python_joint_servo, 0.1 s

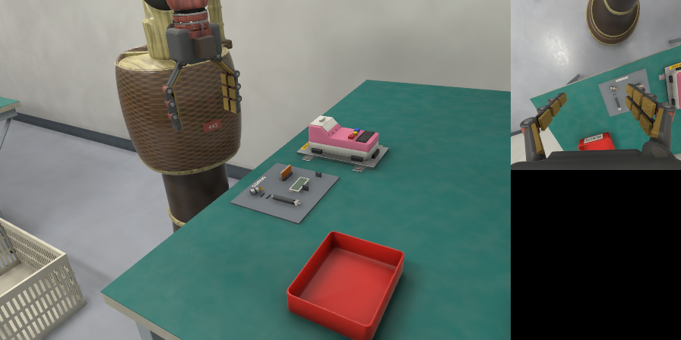R joints 19 6 36 102 -1 36 -21, 489 -159 200, 0 -1 -100, -5 100 -1, 119. Torso joints 295. Base. Camera 1178 -500 482, -74 48 -48, 58 81 -9
arm.servo_j([0.331, 0.100, 0.631, 1.774, -0.015, 0.636, -0.369])
arm.gripper.move(0.119)
torso.move(0.295)
base.move(0.000, 0.000, 0.000)

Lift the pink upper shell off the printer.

arm.servo_j([0.223, 0.088, 0.636, 1.791, -0.003, 0.632, -0.315])
arm.gripper.move(0.096)
